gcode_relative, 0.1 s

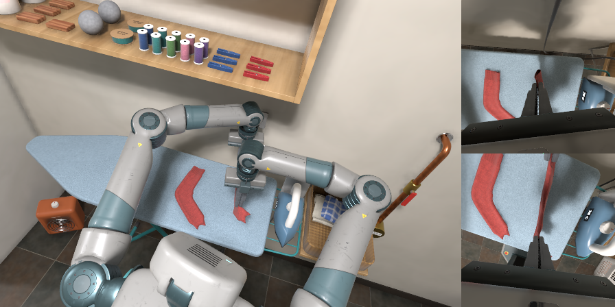R 497 -27 1000, 0 1 -100, 21 -98 -1, 2. L 681 13 1001, 1 1 -100, 21 -98 0, 4. Base. Camera -81 -56 1844, 69 10 -72, 27 -96 11

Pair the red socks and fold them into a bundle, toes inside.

T1 G91 G1 X-3.9 Y20.7 Z1.9 A0.7 B0.3 C0.8 S0.1
T2 G91 G1 X-4.8 Y22.1 Z2.0 A0.9 B-0.2 C0.7 S5.9
